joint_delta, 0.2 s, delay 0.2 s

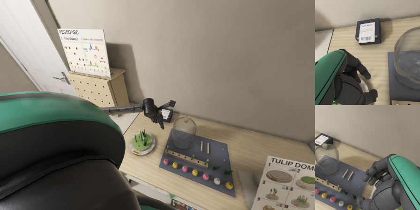R joints 54 65 -34 118 -87 74 -151, 421 -161 480, -18 38 -91, 91 42 -1, 30, tips 15 24 125, 21 69 126, 4 70 125, -12 70 122, -28 72 109. L joints -10 69 -9 127 36 -72 95, 396 317 229, 8 -33 -94, -68 -71 19, 12, tips 15 -28 124, 15 -66 125, 6 -44 74, -10 -40 66, -22 -39 59. Torso joints 422. Base. Head 42 38. Camera 67 58 714, 58 53 -62, 67 -74 0

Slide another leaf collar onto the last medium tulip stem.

R500500500500501500500499t500500500i500500500m500499500l500500500 L714326307472410421396501t500501500i500499500m500500501r500500501l501501499 B500500500
